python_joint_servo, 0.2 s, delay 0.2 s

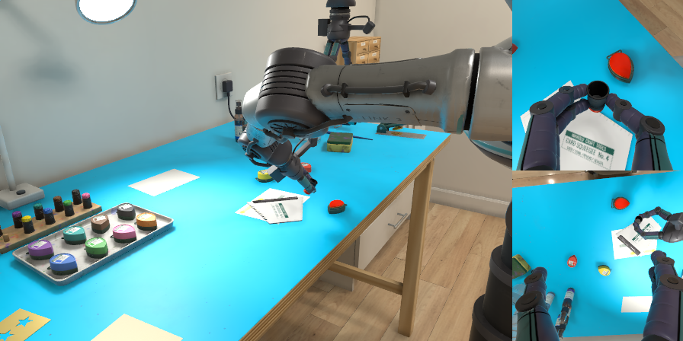R joints 147 7 18 81 -16 -69 -72, 379 -146 259, 0 0 -100, 0 100 0, 83, tips 0 -50 96, 8 49 97, -8 49 97. L joints 90 10 56 64 -20 -44 -24, 381 -43 58, -14 -68 -72, -81 50 -31, 12, tips 0 12 96, 8 -12 96, -8 -11 97. Torso joints 280. Camera 12 618 377, 56 -75 -36, -81 -59 -3
right.servo_j([2.560, 0.117, 0.312, 1.419, -0.285, -1.201, -1.261])
right.gripper.move(0.083)
right.move_thumb(0.000, -0.050, 0.096)
right.move_index(0.008, 0.049, 0.097)
right.move_middle(-0.008, 0.049, 0.097)
left.servo_j([1.565, 0.181, 0.984, 1.114, -0.355, -0.760, -0.427])
left.gripper.move(0.012)
left.move_thumb(0.000, 0.012, 0.096)
left.move_index(0.008, -0.012, 0.096)
left.move_middle(-0.008, -0.011, 0.097)
torso.move(0.280)

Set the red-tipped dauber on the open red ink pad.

left.servo_j([1.449, 0.186, 1.069, 1.090, -0.190, -0.830, -0.343])
left.gripper.move(0.000)
left.move_thumb(0.000, 0.003, 0.093)
left.move_index(0.008, -0.006, 0.095)
left.move_middle(-0.008, -0.004, 0.095)
